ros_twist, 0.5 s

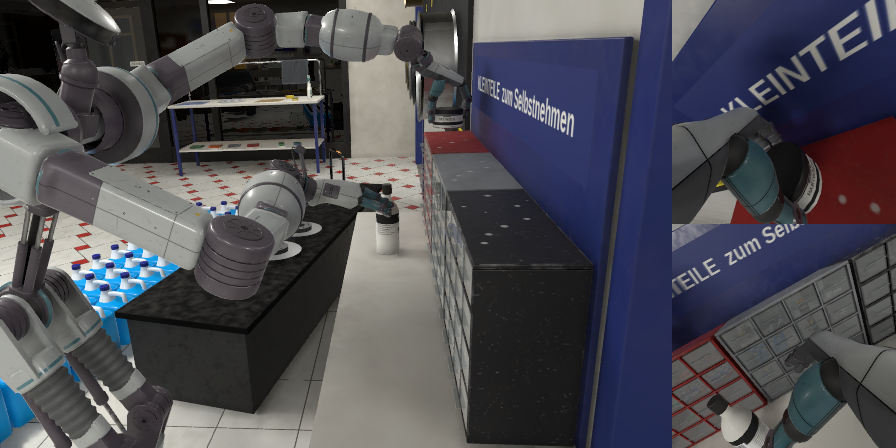R 686 284 1021, 42 74 -52, 87 -49 1, 119, tips 21 -14 152, 30 130 154, 6 130 155. L 937 592 1214, 4 13 -99, -94 -33 -8, 81, tips 22 0 154, 30 -103 155, 6 -101 154. Camera 765 -1116 1422, -11 95 -31, 99 10 -5

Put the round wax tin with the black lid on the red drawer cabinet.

right_twist: {linear: {x: 0.027, y: 0.081, z: -0.042}, angular: {x: 0.04, y: -0.01, z: -0.03}}
right_gripper: {position: 0.119}
right_thumb: {thumb_x: 0.000, thumb_y: 0.000, thumb_z: 0.000}
right_index: {index_x: 0.000, index_y: 0.000, index_z: 0.000}
right_middle: {middle_x: 0.000, middle_y: 0.000, middle_z: 0.000}
left_twist: {linear: {x: 0.014, y: 0.017, z: -0.062}, angular: {x: 0.00, y: 0.00, z: 0.00}}
left_gripper: {position: 0.067}
left_thumb: {thumb_x: 0.000, thumb_y: 0.000, thumb_z: 0.000}
left_index: {index_x: 0.000, index_y: 0.000, index_z: 0.000}
left_middle: {middle_x: 0.000, middle_y: 0.000, middle_z: 0.000}
